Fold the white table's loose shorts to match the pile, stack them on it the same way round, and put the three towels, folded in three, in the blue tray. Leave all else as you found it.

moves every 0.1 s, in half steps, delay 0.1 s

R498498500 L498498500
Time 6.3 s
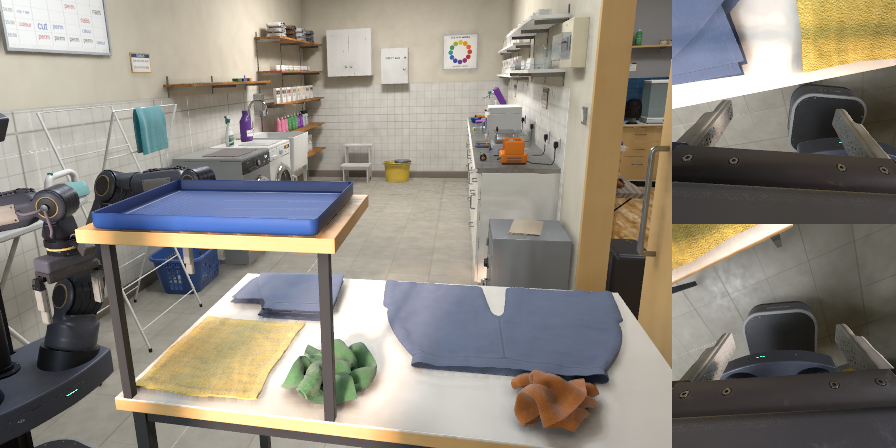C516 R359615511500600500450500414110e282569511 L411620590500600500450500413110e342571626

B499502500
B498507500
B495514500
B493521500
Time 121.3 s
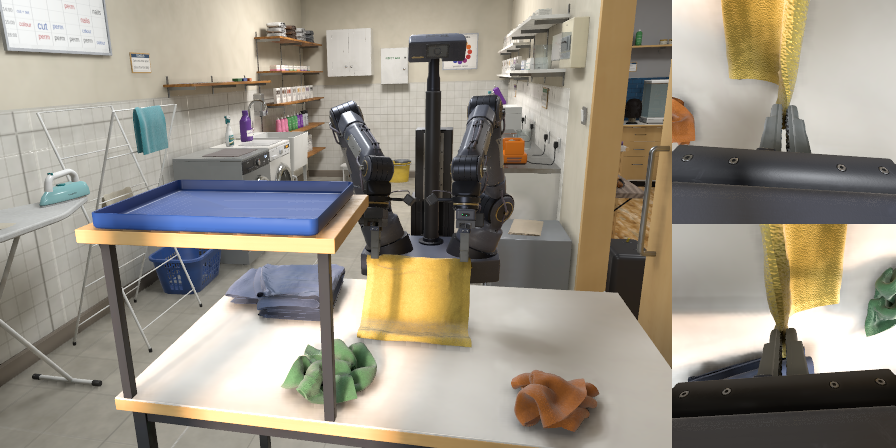C516 R524617583494597475477474406004e510531668 L579617569494597475523525594004e612528650

R511544547506500499500 L513544547507500497500
R512542545507500497500 L514542545506500499500
R512540545507500497500 L512540543504500499500
R510536543506500499500 L511538541504500499500
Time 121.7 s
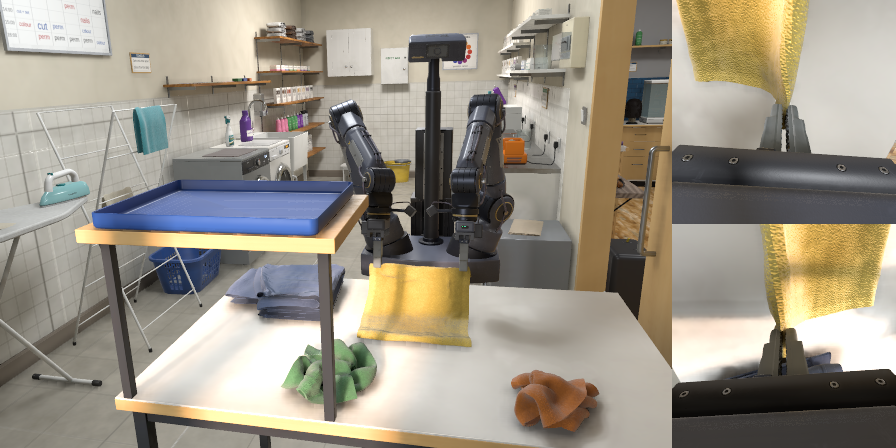C516 R527627592495598479477479405004e510531670 L582627579495598480523521595004e613528651

R508528534506500501500 L510530532505500497500
R506520522504500501500 L508520524504500499500
R502510511 Le491502502
L501502504
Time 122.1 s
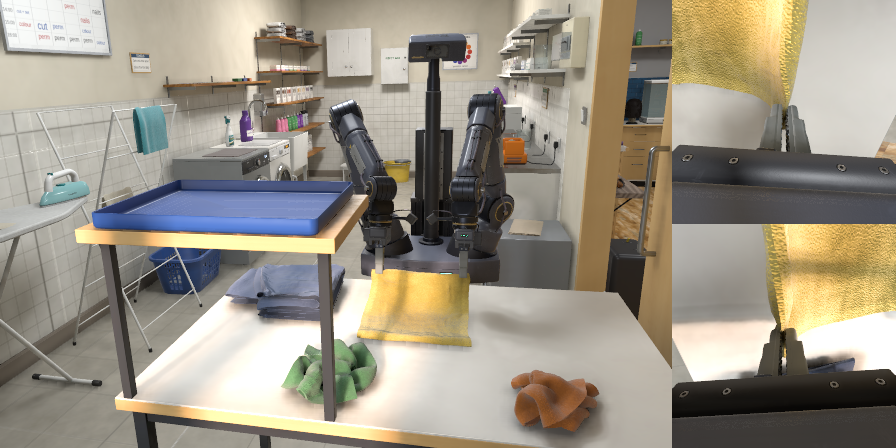C516 R528633599496598483477482404004e510531670 L583633586496598483523518596004e613527652

hold
hold
R503498515 L506498513
R507498528 L509498528
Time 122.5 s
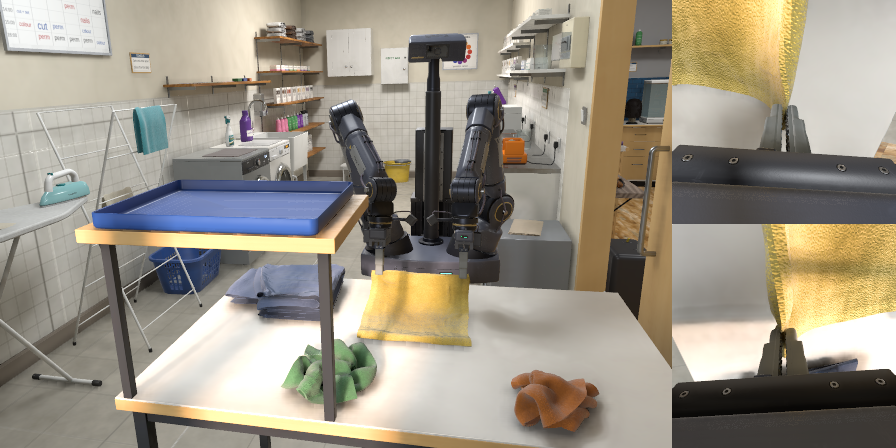C516 R528634599496598483477482404004e510531670 L583634586496598483523518596004e612528652

R509498536498500500500 L511498539498500500500
R511498541 L511498541
R510498543498500502500 L513500541498500500500
R510500543 L513500541
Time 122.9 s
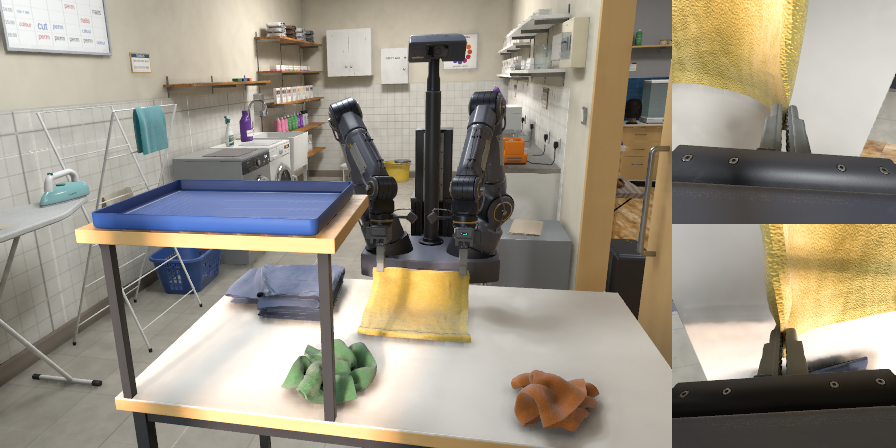C516 R530634606496598482477481405004e510529675 L585634593495598482523519595004e615525657

R510500543 L513500541498500500500
R511498541498500500500 L511498541
R509498538 L511498539498500500500
R508498532 L510498532
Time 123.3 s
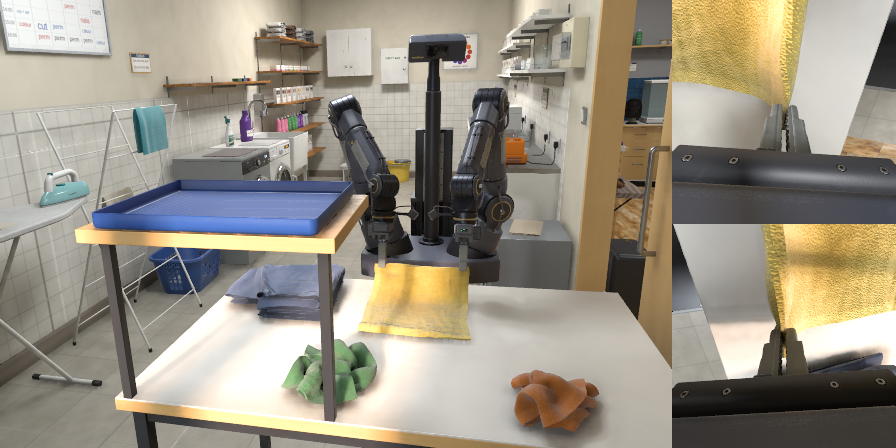C516 R532634615496598480477480405004e509527682 L587634601495598481523520595004e619524663

R505500519 L506500520
hold
R500500502500500502500
R500498502
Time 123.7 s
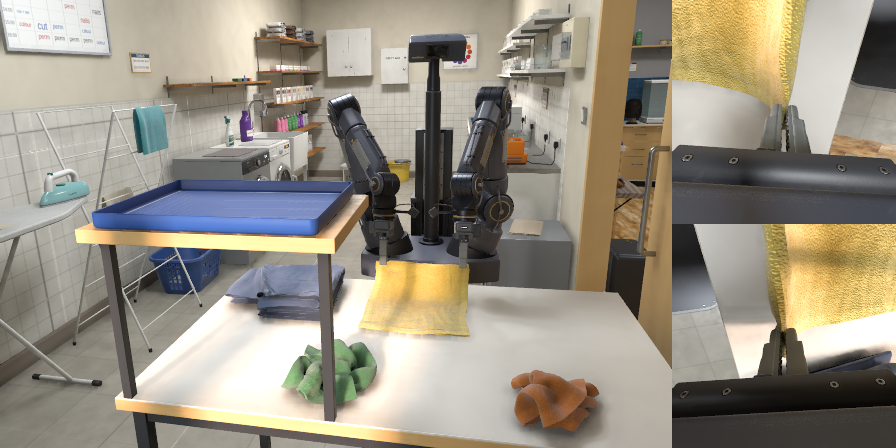C516 R533634619496598480477479405004e509526685 L588634606495598480523521595004e622523665

hold
hold
R499500494504500499500 L499500494502500498500
R497502485509500498500 L497502485506500499500
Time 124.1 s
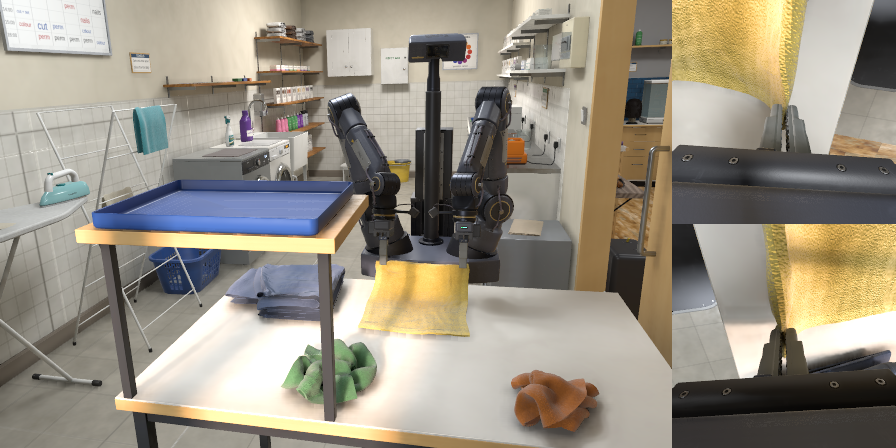C516 R533634619495598479477479405004e509526685 L588634606495598480523521595004e622523665

R492504476513500496500 L497504475513498498500
R491504472515500497500 L495504471515500497500
R491506470515500497500 L494506468515500495500
R489508470515500497500 L494506468515500495500
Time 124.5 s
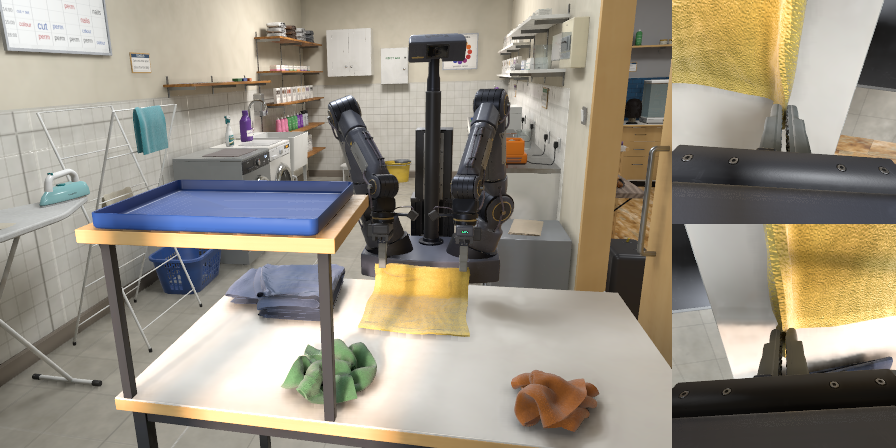C516 R532635614497599488477488403004e509528678 L587635601496599488523513596004e618525659

R489508470517500497500 L494508468515500495500e461520456
R489510470517500497500 L494510468515500495500e461524456
R489512470515500497500 L494514468515500497500e466526455
R491516472513502498500 L495516471513500496500e472526454
